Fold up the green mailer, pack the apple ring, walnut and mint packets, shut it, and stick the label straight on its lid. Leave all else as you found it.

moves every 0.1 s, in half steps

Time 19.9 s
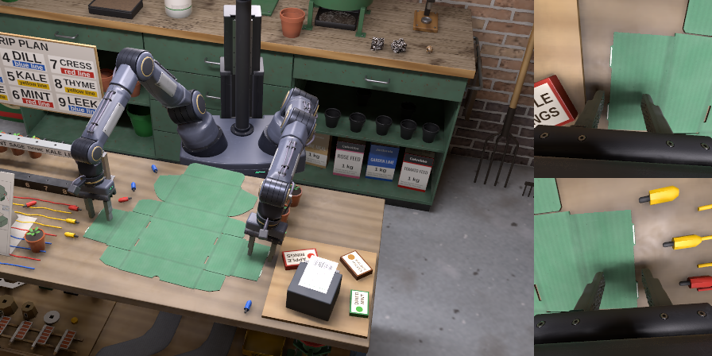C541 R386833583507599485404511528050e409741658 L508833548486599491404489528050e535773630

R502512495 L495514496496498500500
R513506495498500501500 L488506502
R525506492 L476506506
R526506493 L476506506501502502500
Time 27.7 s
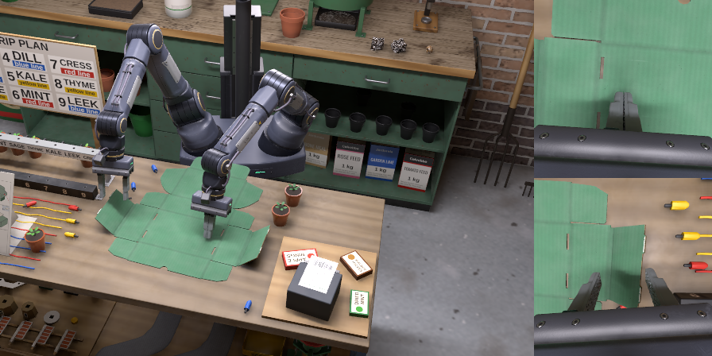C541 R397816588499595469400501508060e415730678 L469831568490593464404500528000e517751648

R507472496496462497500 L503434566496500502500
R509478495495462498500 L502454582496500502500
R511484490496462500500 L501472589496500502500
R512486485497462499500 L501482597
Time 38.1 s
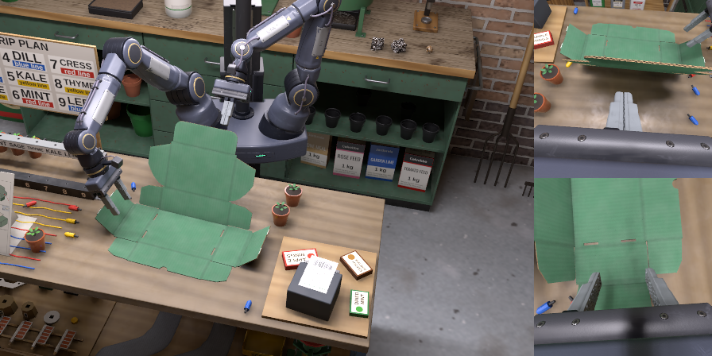C541 R406813577541590488473500404060e402730653 L478775632481570432404500527000e552705707

R502452504e500456500 L501454502e499456498
R501456502e499458498 L502458504e499456498
R501454502e501456497 L504456503e498454501
R503454501e501456497 L504454503e498456501
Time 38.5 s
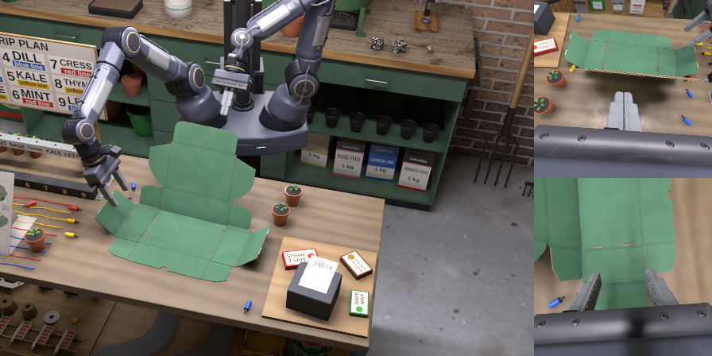C541 R406804577541590488473500404060e402721653 L478767632481570432404500527000e552695707

R503452501e500454500 L501452502e500454500
R501452502e500456500 L501452502e499454498
R502456504e500456500 L501456502e497456499
R501456502e500458500 L502458504e497456499
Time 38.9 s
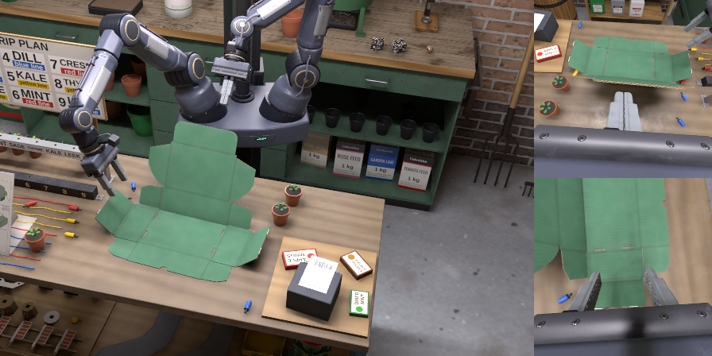C541 R406795577541590488473500404060e402711653 L478757632481570432404500527000e552686707

R503456501e499458498 L504456503e498456501
R501456502e499456498 L503456501e497454499
R502464504e500458496 L501464502e493454499
R502476504e500470496 L502478504e492466497
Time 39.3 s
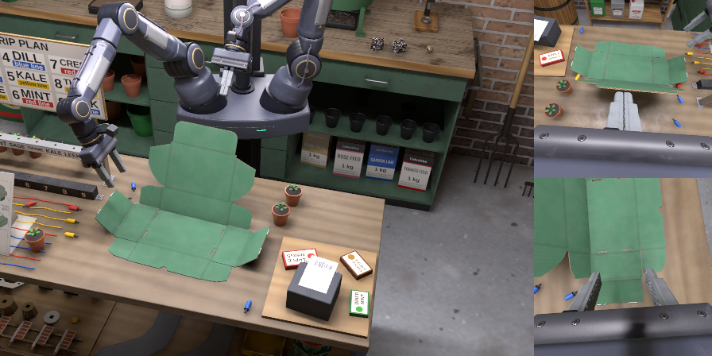C541 R406787577541590488473500404060e402702653 L478749632481570432404500527000e551677707

L502490504e497484499
hold
hold
R501494502
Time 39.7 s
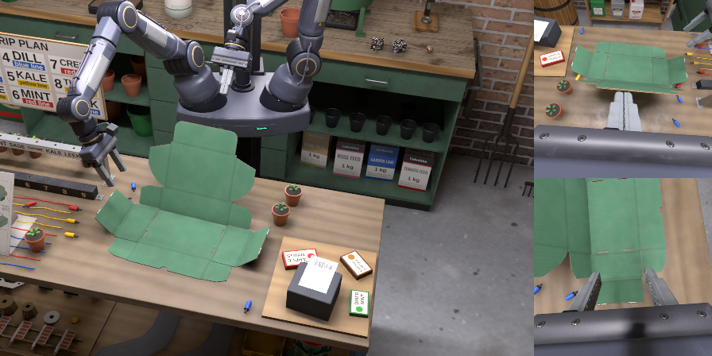C541 R406787577541590488473500404060e402701653 L478749632481570432404500527000e551675707

hold
R503498501500500500520 L503498496502500499540
R510508493501500502500 L505496461497510490540
R519518481502500504500 L505496419494522480540
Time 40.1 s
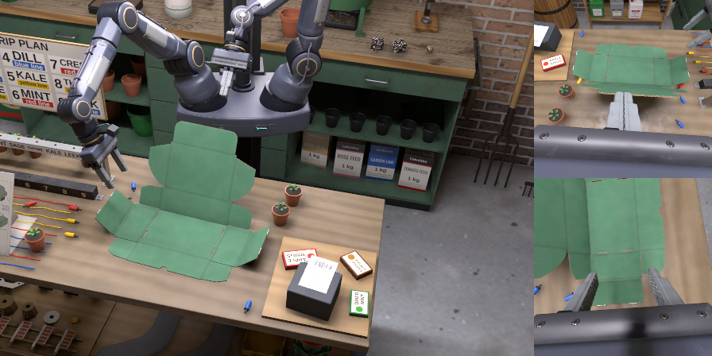C541 R407788576541591489473500404076e402701652 L478749627481571432405505532000e550675706

R523524475503500505500 L505496393493528474540
R524526472 L507494388492528472540
R523526475502500504500 L508492390491528473535
R523524475502498504500 L506496395492528475500
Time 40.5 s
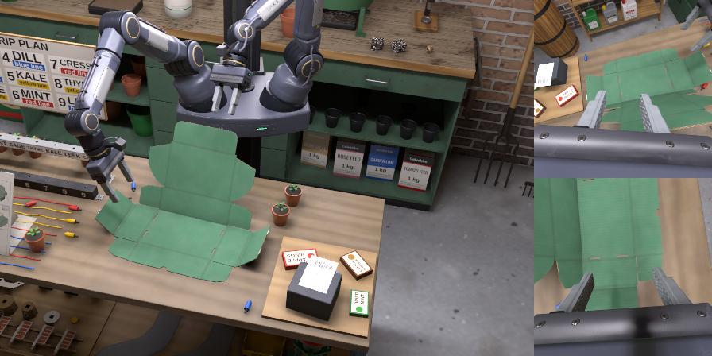C541 R411793570538592491473501404080e404705646 L479748603481571432416524549052e541675696

R525524474503498505500 L501508402492530477500
R525526474503500505500 L498524413496532479500
R525526474502500504500 L494544436502534487500
R523526475502500504500 L488560452509538495500
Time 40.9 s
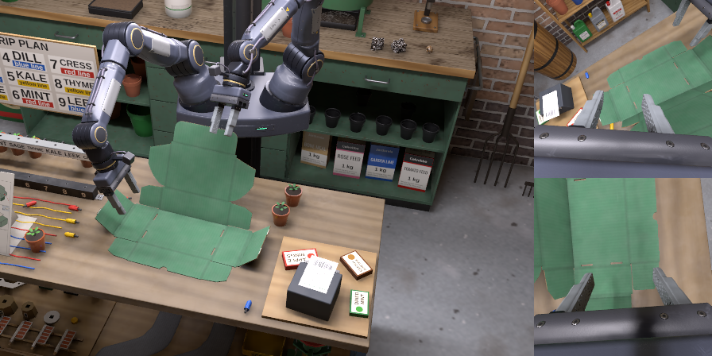C541 R416799564536593493474502404080e407710640 L477755587474574438433533567052e538678681

R523524475502500504500 L484572465512538501500
R524524476503500505500 L483578468513538500500
R523526475 L483582471513538500500
R523526475502500504500 L483582471513538500500
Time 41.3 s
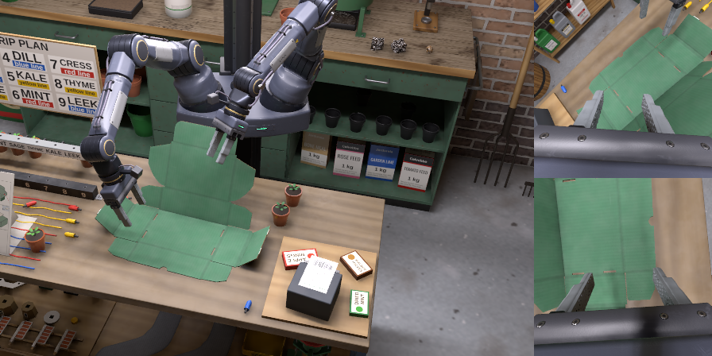C541 R420805558533594494473504404080e411716634 L474772579460579454454526585052e544688661

R523526475502500504500 L483582471513538500500
R523524475503500505500 L483582471513538500500
R523526475 L481582476512538501500
R524526476502498504500 L478580484512538501500
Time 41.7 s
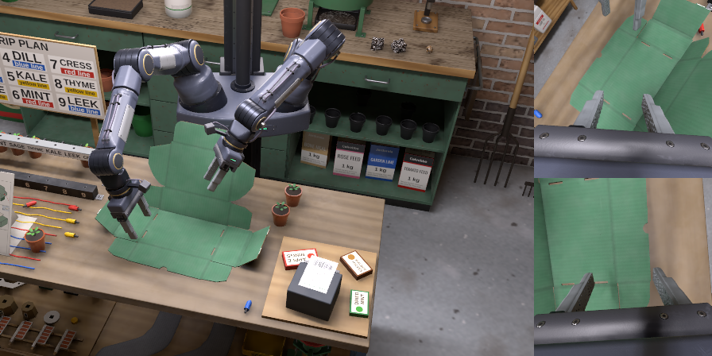C541 R425811553530595496474505404080e415724628 L470789573451583474478517596052e549706642

R523526479503498505500 L477580494512538498500
R525528478 L473582500512538498500
R522528482502500504500 L471580509513538500500
R519528485502500504500 L467582515513538500500
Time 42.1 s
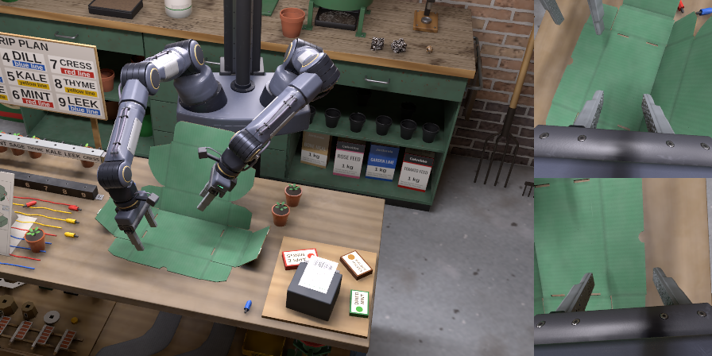C541 R429817548528596499474506404080e420732623 L464806573447585497506507600052e547726630

R518528491502500504500 L466584518513538500500
R517526493502500504500 L468584517512536498500
R516526496502500504500 L472586515509524500500
R516526496500500504500 L474584511504512500500
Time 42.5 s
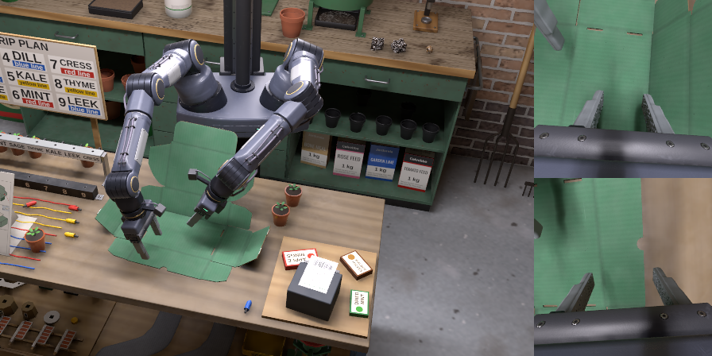C541 R433823546525597500474507404080e423739620 L457824576449585515527499596052e536745624

R517528498 L484568508
R518526500502500504500 L494546505
R516528501 L501534502
R515526499502500504500 L503530501
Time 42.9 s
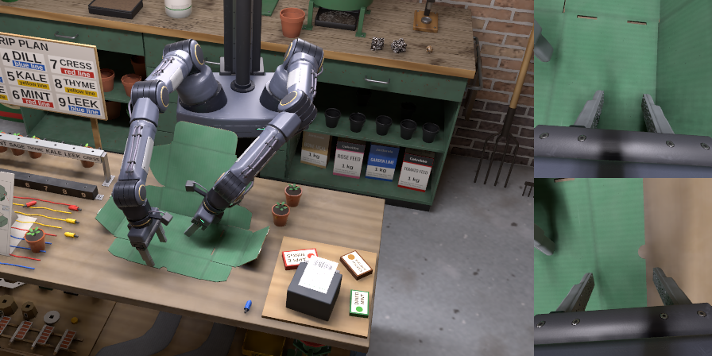C541 R436829545523597501474507404080e426744619 L455833577449584515528500596051e532754624

R511516499 L504524503
hold
R500500500
hold
hold
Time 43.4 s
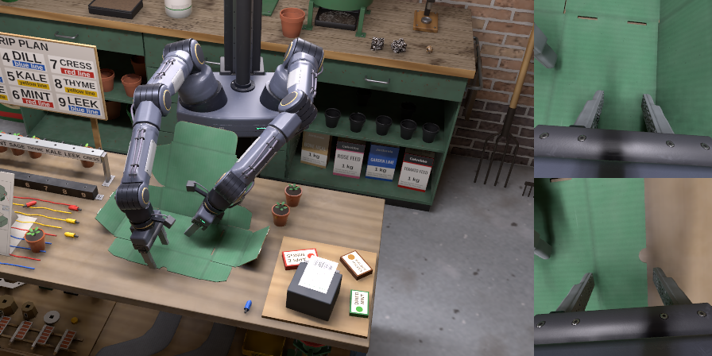C541 R437831545522597501474507404080e427747618 L455833577448584515528500596051e532755623

hold
R499506503
R500514504
R501520506
R502516508
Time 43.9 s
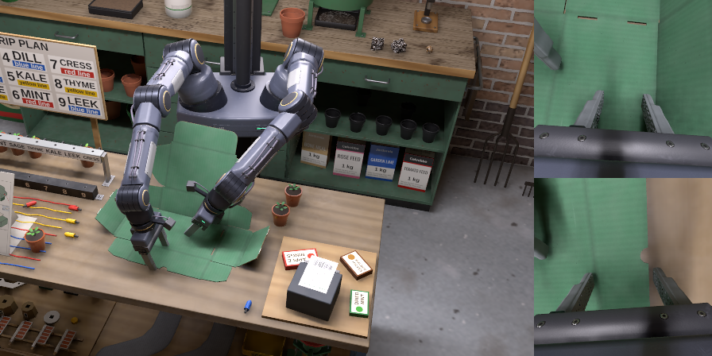C541 R437833546522597502474507404080e427748618 L455833577448584515528500596051e533755623

R502510517
R506508529
R506508529
R507506521
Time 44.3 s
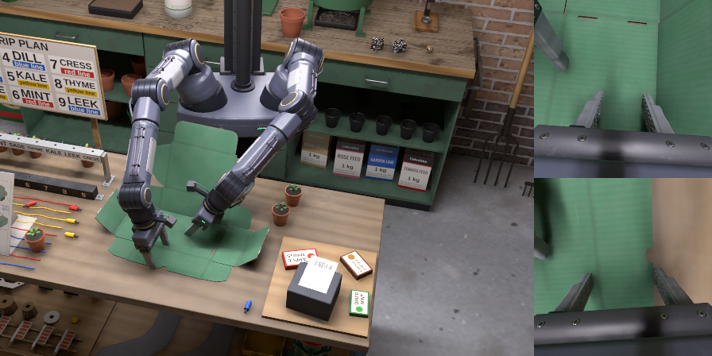C541 R437834547522598498474504404082e426742619 L455833577448584516528500596051e533755623

R506500520
R506496520504498500500
R501498502500500500500 L501498502500500500500
hold
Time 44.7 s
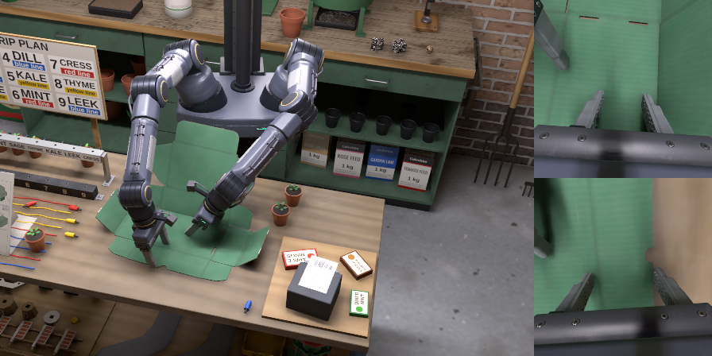C541 R437833548521598498474503404080e426741619 L456833577448584516529500596052e533754623

hold
hold
hold
hold
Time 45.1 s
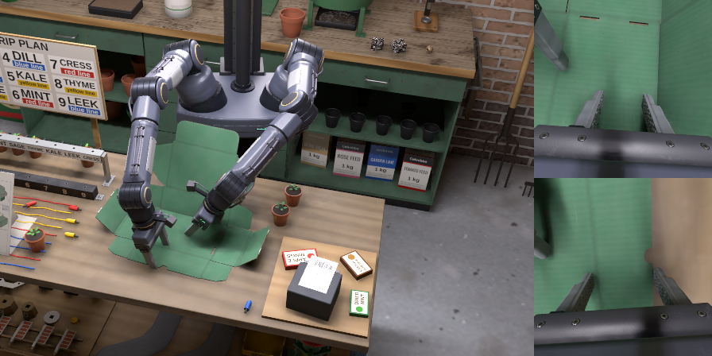C541 R437834547522598498473504404080e426741619 L455833577448584516528500596052e533754623

R498502501504500500500 L499504503499500498500
R496506502506500499500 L501510502498500496500
R500506509 L501512502
R502508517 L502516504
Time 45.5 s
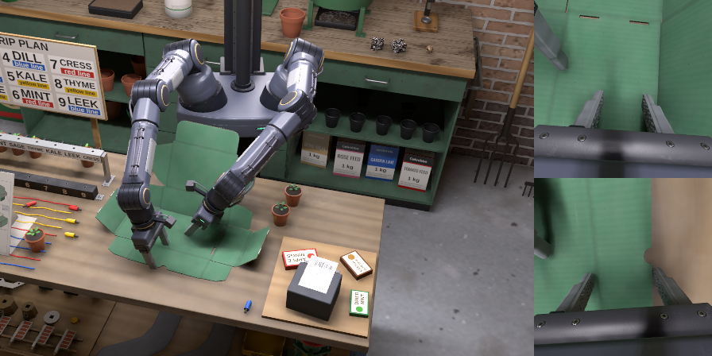C541 R437834547522598500474506404081e426744619 L455833577449585515528500596052e532754624

R504508521
R505506522
R507500521
R506494520504500500500 L501516502
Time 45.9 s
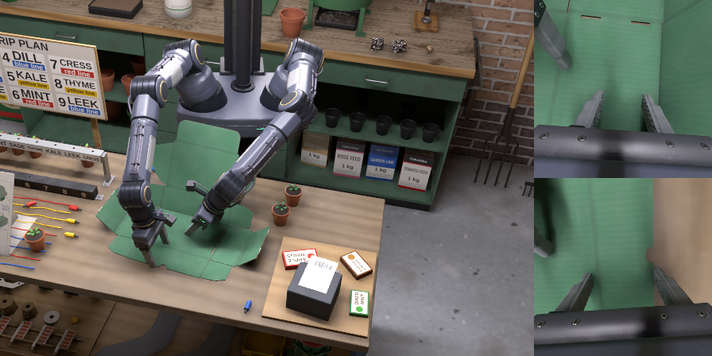C541 R436833549521598499473504404082e426740620 L455833577449584516529500596052e532754623

R506492515498500501500
R507492514495500503500
R507492517490500503500
R507490517488498504500
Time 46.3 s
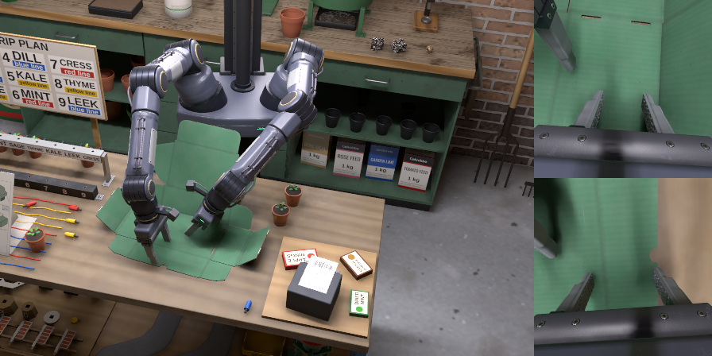C541 R437832551519598492473498404080e425734621 L455833577449584516529500596052e532754624

R501484506482500505500
R503488505482500505500
R501488506480500506500
R502486508479500507500
